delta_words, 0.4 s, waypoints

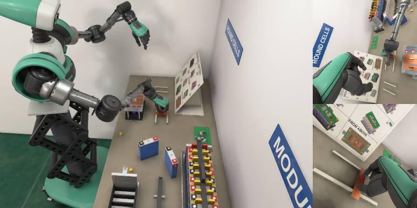R 48 953 1044, 0 100 0, 100 -1 -7, 7, tips 15 29 124, 16 59 125, 6 44 74, -10 40 65, -21 39 59. L -72 595 1203, 19 97 17, -66 0 76, 24, tips 15 -20 125, 15 -74 126, 7 -44 74, -10 -40 66, -21 -39 59. Base. Camera 1785, 1 65 76, 100 -1 0

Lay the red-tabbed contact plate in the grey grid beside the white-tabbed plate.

R up 21 close 7t502512497i502489496m500500495r500500496l501501496 L right 0 close 1t500500500i500500500m500501499r500499500l501500500 B500500500
